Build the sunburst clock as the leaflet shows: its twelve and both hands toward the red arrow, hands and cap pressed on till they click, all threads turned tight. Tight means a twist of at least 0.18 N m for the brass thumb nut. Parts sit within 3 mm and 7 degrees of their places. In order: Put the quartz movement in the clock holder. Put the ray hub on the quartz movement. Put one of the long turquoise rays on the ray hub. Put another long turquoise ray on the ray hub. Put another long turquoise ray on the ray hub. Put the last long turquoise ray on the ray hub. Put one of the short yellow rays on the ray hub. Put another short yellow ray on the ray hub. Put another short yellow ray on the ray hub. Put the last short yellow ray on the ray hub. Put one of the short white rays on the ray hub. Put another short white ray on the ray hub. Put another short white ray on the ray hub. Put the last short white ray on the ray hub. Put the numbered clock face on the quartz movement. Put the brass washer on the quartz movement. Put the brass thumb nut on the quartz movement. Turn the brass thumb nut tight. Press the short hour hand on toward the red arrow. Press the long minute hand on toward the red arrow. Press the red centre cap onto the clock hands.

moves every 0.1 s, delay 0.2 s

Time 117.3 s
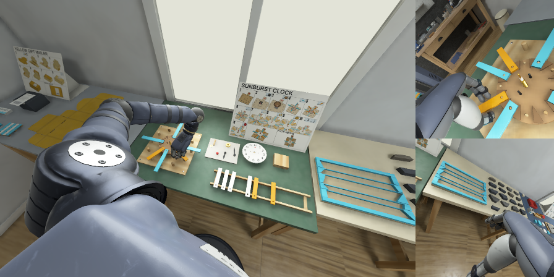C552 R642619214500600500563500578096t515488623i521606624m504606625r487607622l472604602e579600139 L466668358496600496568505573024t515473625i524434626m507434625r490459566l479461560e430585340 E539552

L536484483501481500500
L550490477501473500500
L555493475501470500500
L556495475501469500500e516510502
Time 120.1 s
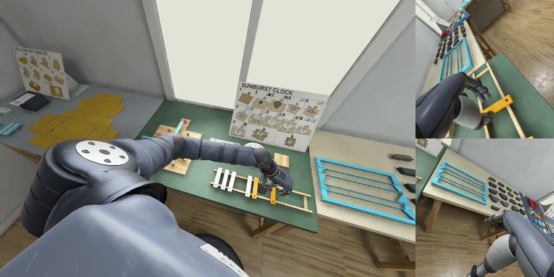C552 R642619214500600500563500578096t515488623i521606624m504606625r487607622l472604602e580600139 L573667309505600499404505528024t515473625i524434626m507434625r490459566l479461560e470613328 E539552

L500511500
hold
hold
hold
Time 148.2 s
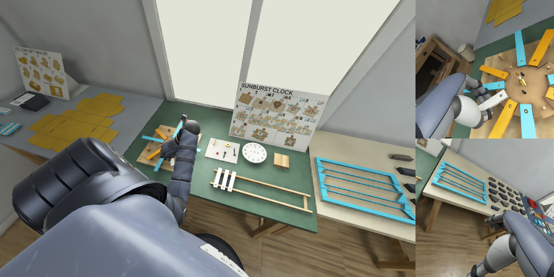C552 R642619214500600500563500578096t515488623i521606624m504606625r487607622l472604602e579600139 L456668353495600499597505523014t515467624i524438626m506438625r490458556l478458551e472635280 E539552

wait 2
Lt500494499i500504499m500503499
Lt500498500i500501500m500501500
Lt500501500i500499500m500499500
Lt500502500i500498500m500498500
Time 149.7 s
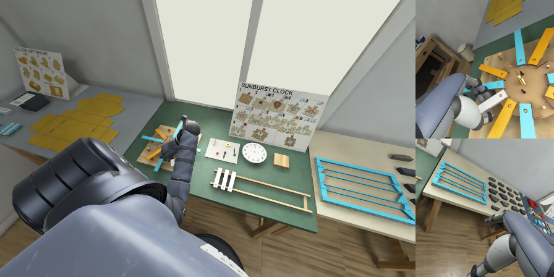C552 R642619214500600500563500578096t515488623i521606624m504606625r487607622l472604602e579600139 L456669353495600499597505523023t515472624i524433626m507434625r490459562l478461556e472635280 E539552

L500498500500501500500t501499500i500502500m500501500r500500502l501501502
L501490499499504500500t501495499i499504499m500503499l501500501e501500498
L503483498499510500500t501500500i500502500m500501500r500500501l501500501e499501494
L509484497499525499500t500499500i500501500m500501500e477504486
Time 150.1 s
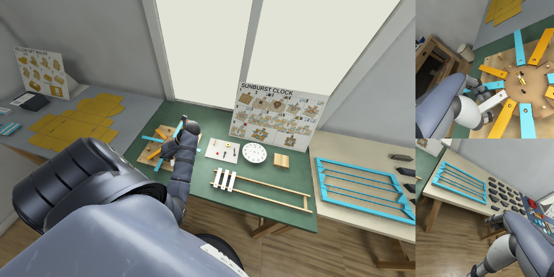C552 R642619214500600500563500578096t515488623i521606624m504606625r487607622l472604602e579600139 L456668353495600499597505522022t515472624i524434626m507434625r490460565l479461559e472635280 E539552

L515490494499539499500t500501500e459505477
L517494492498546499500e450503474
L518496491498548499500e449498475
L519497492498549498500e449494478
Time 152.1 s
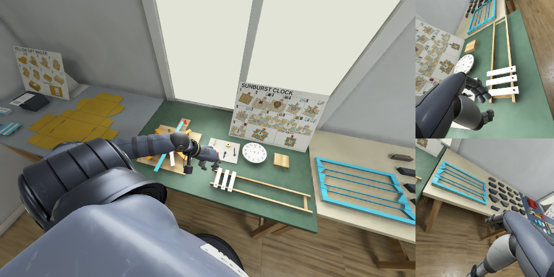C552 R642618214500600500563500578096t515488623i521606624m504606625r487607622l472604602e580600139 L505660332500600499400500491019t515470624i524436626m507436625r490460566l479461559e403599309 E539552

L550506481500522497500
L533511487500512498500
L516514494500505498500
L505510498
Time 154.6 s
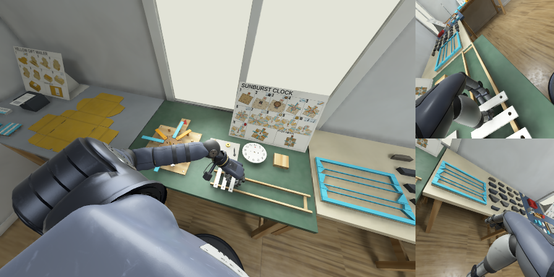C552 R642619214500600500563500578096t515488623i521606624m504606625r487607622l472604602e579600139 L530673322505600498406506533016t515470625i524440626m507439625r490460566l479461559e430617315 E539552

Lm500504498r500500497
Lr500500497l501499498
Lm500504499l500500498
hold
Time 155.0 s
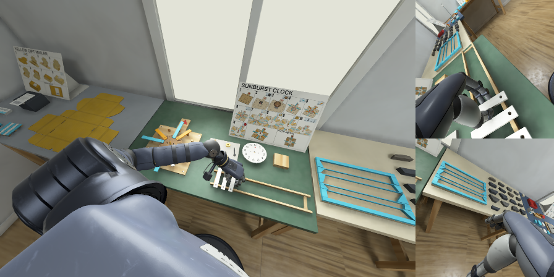C552 R642619214500600500563500578096t515488623i521606624m504606625r487607622l472604602e579600139 L530673322505600498406506533014t515468624i524440626m506439625r490460563l479461556e430617315 E539552

L500498500r500499497l500500498
L499488502500501500500
L495478506501503500500
L481475520501510500500r500499498l500499498
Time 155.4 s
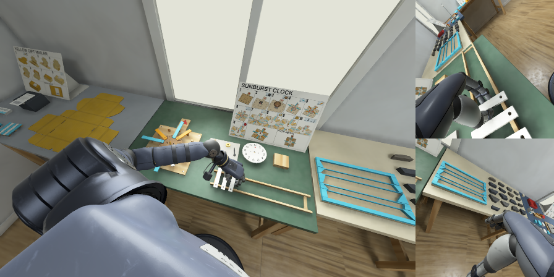C552 R642619214500600500563500578096t515488623i521606624m504606625r487607622l472604602e579600139 L530673322505600498406506533014t515469624i524440626m506439625r490459560l479460554e430617315 E539552

L465479534500517501500
L457484544499521501500
L454489546499522501500r500499498l500499499
L453492547499523500500
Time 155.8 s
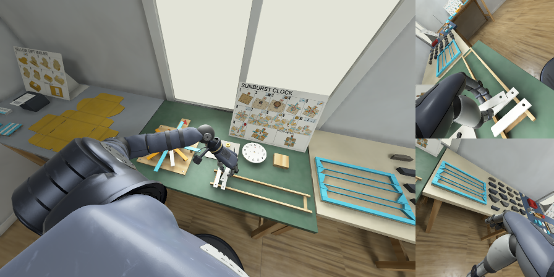C552 R642619214500600500563500578096t515488623i521606624m504606625r487607622l472604602e579600139 L520663332504600498413504549014t515469624i524440626m506439625r490458557l478459552e425609322 E539552

L453495546500524500500
L454497546500524500500
L454498547499523501500
L453499547499523501500
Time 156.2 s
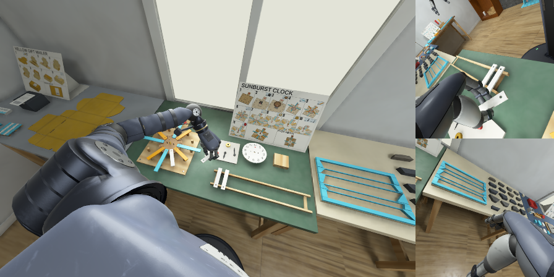C552 R642619214500600500563500578096t515488623i521606624m504606625r487607622l472604602e579600139 L500660351503600497434505575014t515469624i524440626m506439625r490458556l478459551e423600328 E539552

L453501546500523500500
L457504543500522500500
L462507538500520501500
L476512524500513501500
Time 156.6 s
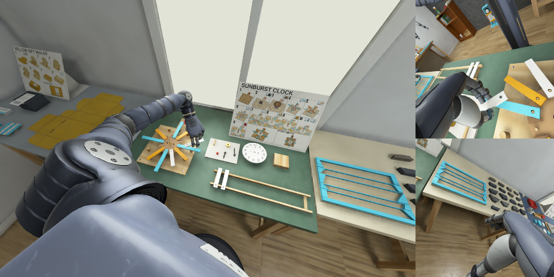C552 R642619214500600500563500578096t515488623i521606624m504606625r487607622l472604602e579600139 L481660371503600495462506592014t515469624i524440626m506439625r490458556l478459551e430596335 E539552

L489516510500506501500
L497512502
hold
hold
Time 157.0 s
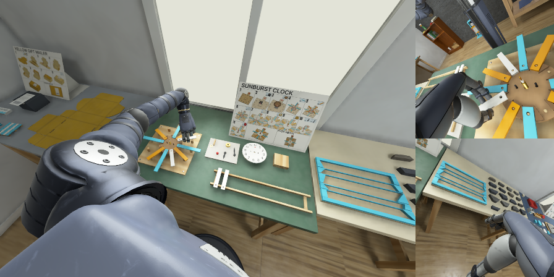C552 R641619214500600500563500578096t515488623i521606624m504606625r487607622l472604602e579600139 L472665379502600494477507597014t515469624i524440626m506439625r490458556l478459551e440595339 E539552

hold
L499505499500499501500
L499509499500498501500
L500509499
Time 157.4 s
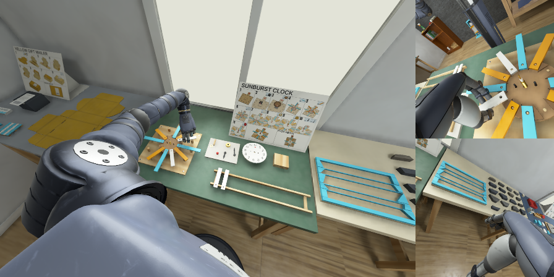C552 R642619214500600500563500578096t515488623i521606624m504606625r487607622l472604602e579600139 L472665379501600494477506597014t515469624i524440626m506439625r490458556l478459551e441595340 E539552

L500507500
hold
hold
L500501500
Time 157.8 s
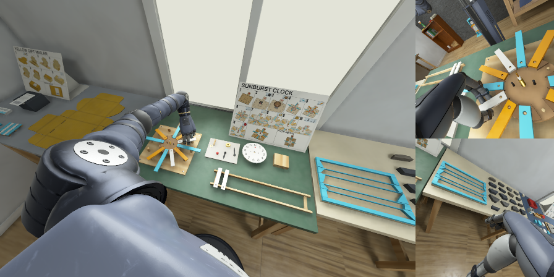C552 R642619214500600500563500578096t515488623i521606624m504606625r487607622l472604602e579600139 L472669379501600494476506597014t515468624i524440626m506439625r490458556l478459551e442596339 E539552

hold
Lt502493499i499504499m500503499
Lt501498500i500501500m500501500
Lt500501500i500499500m500499500
Lt500502500i500498500m500498500
Lt500503500i500497500m500496500
Lt500504500i500496500m500496500
Lt500503500i500495500r500501502l500501501
Lt500501500r500503503l501502503
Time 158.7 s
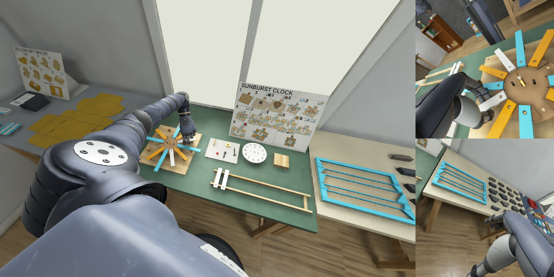C552 R642619214500600500563500578096t515488623i521606624m504606625r487607622l472604602e579600139 L472669379501600494476506597019t515471625i524438626m506437626r490458556l478459551e443596339 E539552

Li500498500r500501506l501502505
Lr500501504
Li499501500
Lr500499504l500500502
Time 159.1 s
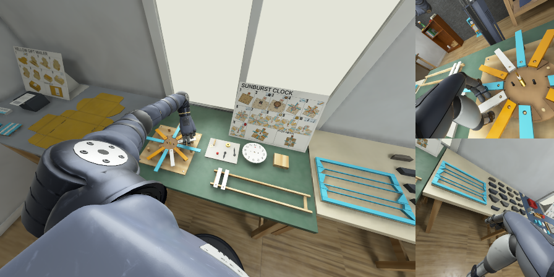C552 R642619214500600500563500578096t515488623i521606624m504606625r487607622l472604602e579600139 L472669379501600494476506597025t515473625i524433626m506434626r490460559l479461554e443596339 E539552

hold
Lr500499503l500500502
Lr500500502l500500502
L500498499t500497499i500502499m500501499r500501501l500500502
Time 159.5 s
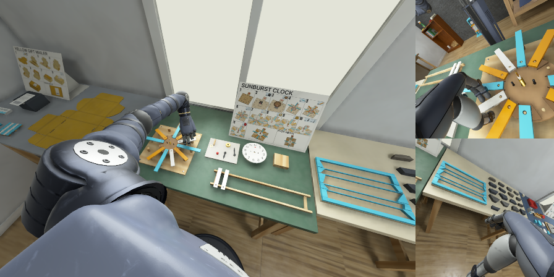C552 R642619214500600500563500578096t515488623i521606624m504606625r487607622l472604602e579600139 L472669379501600494476506597024t515473625i523434626m506434626r490459564l479461557e443596339 E539552

L501490498500499500500m500502500
L505482494500497500500
L517482482501490500500t500499500
L529486468501482500500
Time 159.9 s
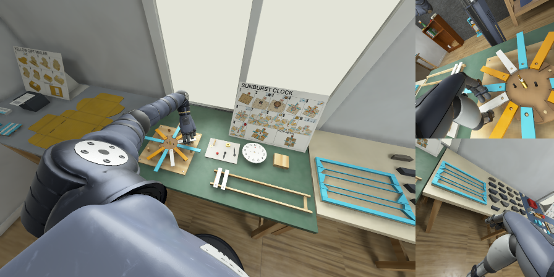C552 R642619214500600500563500578096t515488623i521606624m504606625r487607622l472604602e579600139 L472666378501600494474506597020t515471624i523436625m506435625r490460566l478461559e441596339 E539552

L536489459500478500500
L539492456500476500500e469502483
L540496455500476499500
L540498455499476499500
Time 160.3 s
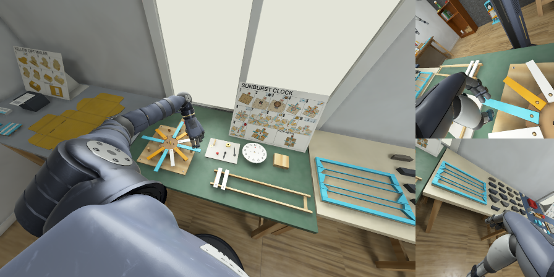C552 R642619214500600500563500578096t515488623i521606624m504606625r487607622l472604602e580600139 L485660365501600496451504587019t515470624i523436625m506436626r490460566l478461559e428597333 E539552

L540499456499475499500
L540500456500475499500
L541502455500475498500
L540504456500476498500
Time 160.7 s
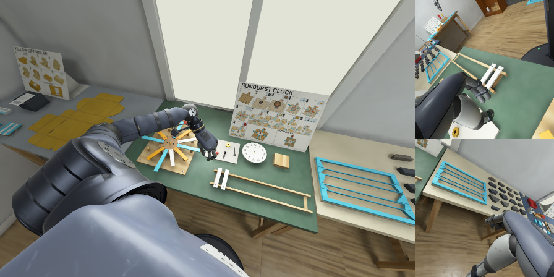C552 R642619214500600500563500578096t515488623i521606624m504606625r487607622l472604602e580600139 L502659346502600497424504565019t515470624i523436625m506436626r490460566l478461559e419598327 E539552

L537506460500478499500
L531508466500481499500
L520512479500488499500
L508514490500495499500
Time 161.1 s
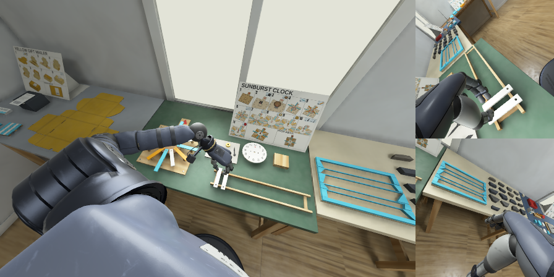C552 R642619214500600500563500578096t515488623i521606624m504606625r487607622l472604602e580600139 L518661329504600498407504536019t515470624i523436625m506436626r490460566l478461559e418604321 E539552

L502510498
hold
hold
hold
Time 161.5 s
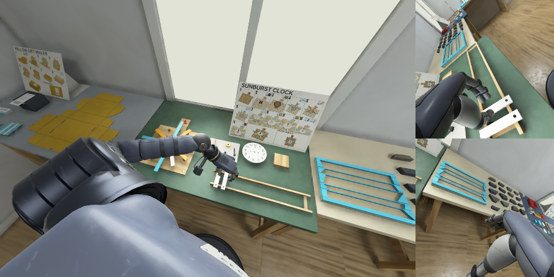C552 R642619214500600500563500578096t515488623i521606624m504606625r487607622l472604602e580600139 L521666325505600498404505529019t515470624i523436625m506436626r490460566l478461559e420609318 E539552

L500509500
L500518500
L501519499
L502513499
L501507499
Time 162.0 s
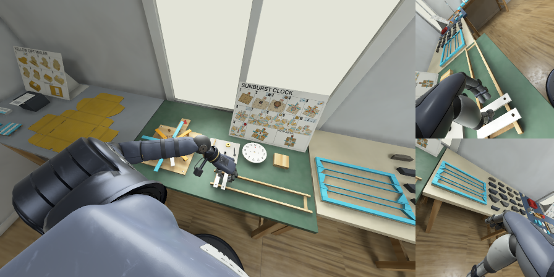C552 R642619214500600500563500578096t515488623i521606624m504606625r487607622l472604602e580600139 L521669325505600498404505529019t515470624i523436625m506436626r490460566l478461559e421610317 E539552

hold
hold
hold
hold
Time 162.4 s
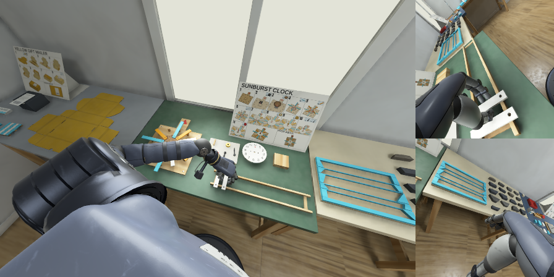C552 R642619214500600500563500578096t515488623i521606624m504606625r487607622l472604602e580600139 L522673324505600498404505529019t515470624i523436625m506436626r490460566l478461559e422612316 E539552

hold
L501499501
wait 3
Lt500496500i500503500m500506499
hold
Lt500496500i500503500m500505500
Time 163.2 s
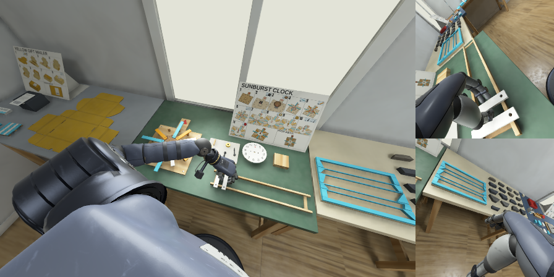C552 R642619214500600500563500578096t515488623i521606624m504606625r487607622l472604602e580600139 L522673325505600498404505529019t515470624i523436625m506436626r490460566l478461559e422612316 E539552

Lt500499500i500499500m500501500
Lt500495499i500501500m500502499
Lt501490497i500503499m500504498r500500497l501500497
hold
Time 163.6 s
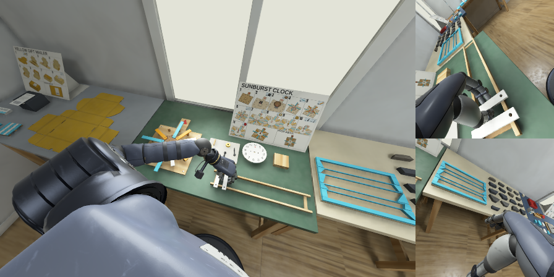C552 R642619214500600500563500578096t515488623i521606624m504606625r487607622l472604602e580600139 L522673325505600498404505529016t515469625i523438625m507439626r490460566l478461559e422612316 E539552

Li499504499m499506498
Li499504499r500500497l501499498
Ll501499498
Lt500491498r500500497l500500498
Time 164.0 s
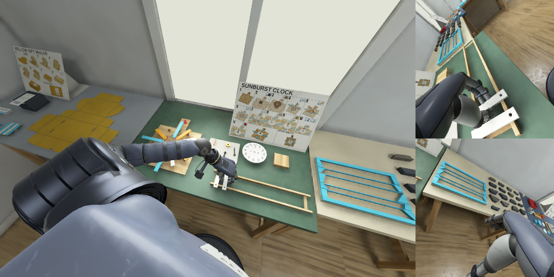C552 R642619214500600500563500578096t515488623i521606624m504606625r487607622l472604602e580600139 L522673325505600498405505529014t516468624i523438625m506439626r491460563l479461556e422612316 E539552

L499495500500499500500m500505498r499500497l500500498
L498484501500498500500
L486478507500491500500r500499497l500499498
L468478516500480501500
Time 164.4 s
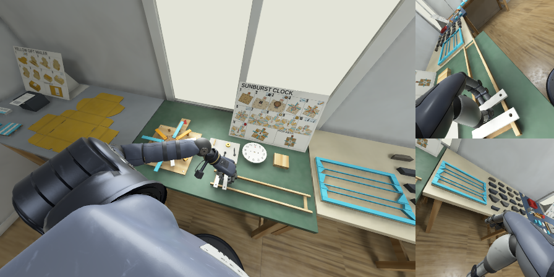C552 R642619214500600500563500578096t515488623i521606624m504606625r487607622l472604602e579600139 L522671324505600498404505528014t516468625i523438625m506440626r490460559l479460554e422611316 E539552

L453482522499470501500
L447487525499466501500r499499499l500499499e453464481
L445491526500464501500e458468474
L445494526500464501500e464477466
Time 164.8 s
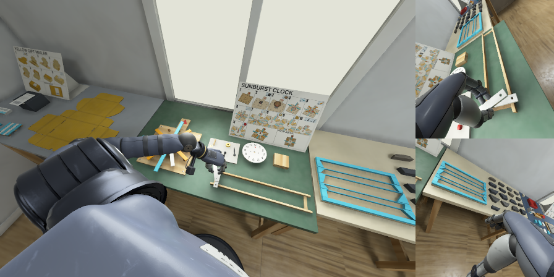C552 R642619214500600500563500578096t515488623i521606624m504606625r487607622l472604602e580600139 L507662332504600499400504496014t516468625i523438625m506440626r491459557l479459552e409601314 E539552

L445495527500464501500r500499499e472490457
L444497528500463502500
L443498528501463502500
L441499527501462502500
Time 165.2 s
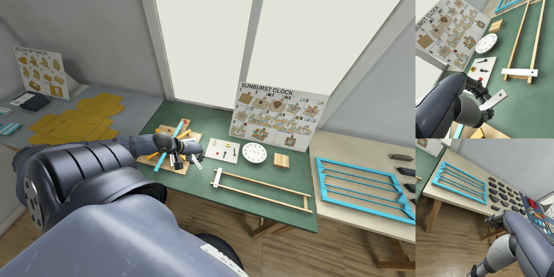C552 R642619214500600500563500578096t515488623i521606624m504606625r487607622l472604602e579600139 L484659343504600501415503447014t516468625i523438625m506440626r490458556l478458551e393591301 E539552

L441500527501462502500
L442501527501463501500
L443502527501463501500
L443503527500463501500
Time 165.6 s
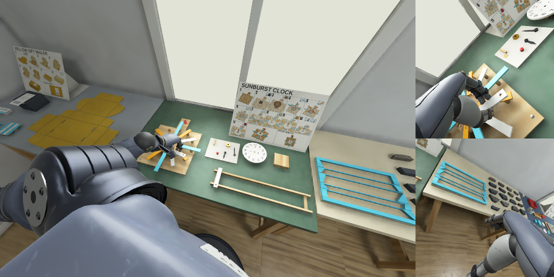C552 R642618214500600500563500578096t515488623i521606624m504606625r487607622l472604602e580600139 L460658355502600503455503411014t516468625i523438625m506440626r490458556l478458551e391597279 E539552

L446504526500464500500e519524489
L451506523501467500500e519521496
L463510517501476501500
L481516508500487501500t499491497
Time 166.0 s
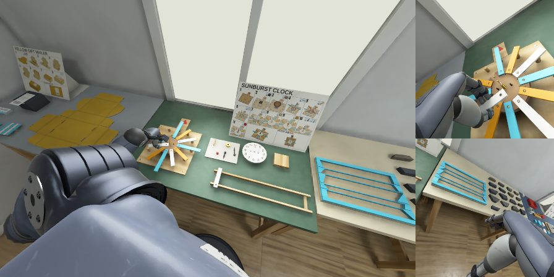C552 R642619214500600500563500578096t515488623i521606624m504606625r487607622l472604602e580600139 L437659366501600504506504400014t516468625i523438625m506440626r490458556l478458551e397607270 E539552

L494516502
hold
hold
hold
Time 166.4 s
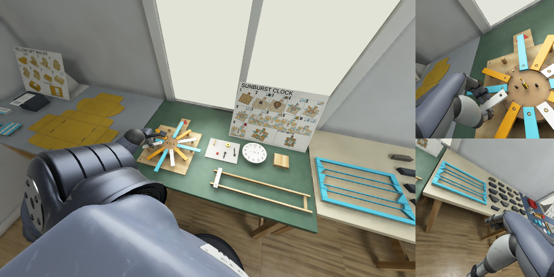C552 R642619214500600500563500578096t515488623i521606624m504606625r487607622l472604602e579600139 L430665370499600505522505403014t515468624i523438625m506440626r490458556l478458551e402613269 E539552

hold
L500501500
hold
L500501499
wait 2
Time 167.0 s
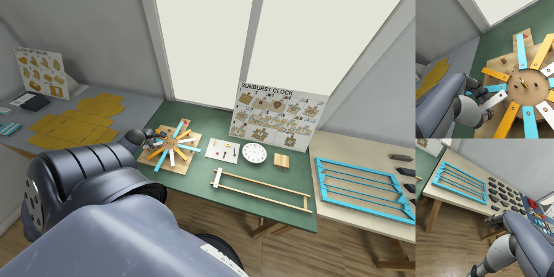C552 R642619214500600500563500578096t515488623i521606624m504606625r487607622l472604602e579600139 L430665370499600505522505403014t515468624i523438625m506440626r490458556l478458551e402613269 E539552

hold
L500503500500503500500
L500507500500506500500
L500509500
L500507500
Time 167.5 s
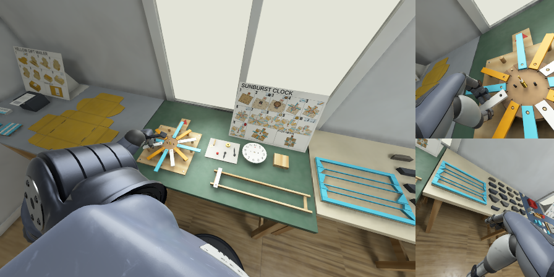C552 R642619214500600500563500578096t515488623i521606624m504606625r487607622l472604602e579600139 L430665369499600505521505402014t515468624i523438625m506440626r490458556l478458551e402613269 E539552

L500504500
hold
hold
Lt500496499i500501500m500503499
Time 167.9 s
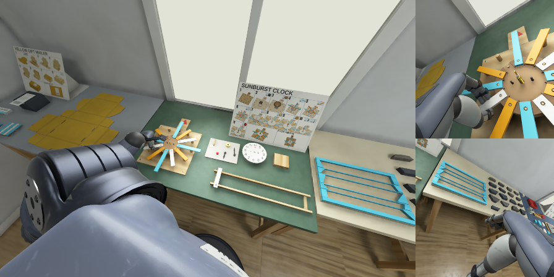C552 R642619214500600500563500578096t515488623i521606624m504606625r487607622l472604602e579600139 L430668369499600505517505402014t515468624i523439625m506440626r490458556l478458551e402612269 E539552

Lt500501500i500501500m500501500
Lt500502500i500498500m500498500
Lt500503500i500497500m500497500
Lt500503500i500496500m500496500
Lm500496500r500500501
Lm500496500r500502503l500502504
Lm500498500r500502506l500501503
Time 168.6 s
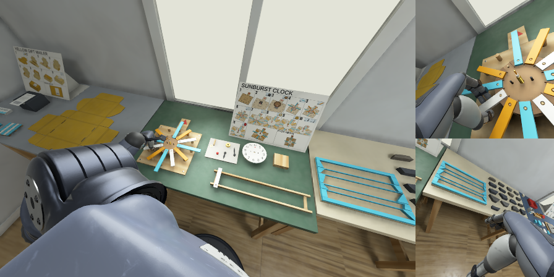C552 R642619214500600500563500578096t515488623i521606624m504606625r487607622l472604602e579600139 L430669369499600505517505402020t515471624i523436625m506437626r490458556l478458551e402612269 E539552

Lr500501504l501503504
Lr500500503l501501504
Lr500500502l501501504
Lr500500502
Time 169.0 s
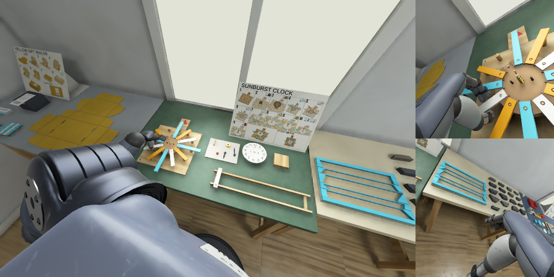C552 R642619214500600500563500578096t515488623i521606624m504606625r487607622l472604602e579600139 L430669369499600505517505402024t515473624i523434625m506433626r490460561l478460555e402612269 E539552

Lr500500502
L501494500500501500500r500500502l500500501
L503483499500503500500r500500502
L514475493500511500500r500500502
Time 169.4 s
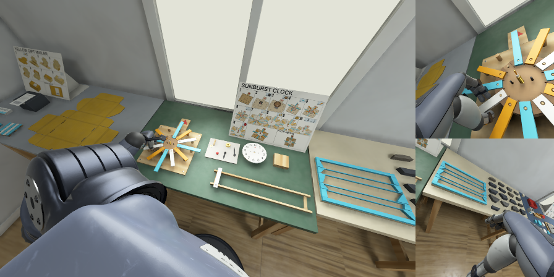C552 R642619214500600500563500578096t515488623i521606624m504606625r487607622l472604602e579600139 L430668369499600505517505402024t515473624i523434625m506433626r490460564l479461558e402612269 E539552

L533475483499523500500
L548480475499533501500e474468508
L555486472499539500500
L558491472499541500500
